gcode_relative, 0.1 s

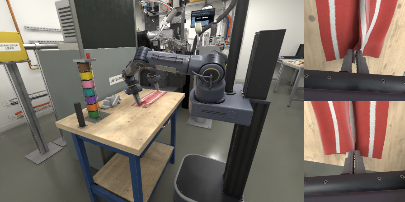R 553 -286 850, -33 0 -94, 94 0 -33, 2. L 554 74 851, -33 0 -94, -94 0 33, 9. Base. Camera 20 907 1247, 42 -83 -37, -90 -44 -3

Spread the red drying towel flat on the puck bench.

T1 G91 G1 X0.6 Y0.2 Z-0.7 A0.0 B0.0 C0.0 S0.9
T2 G91 G1 X0.5 Y0.2 Z-1.3 A0.0 B0.0 C0.0 S4.3
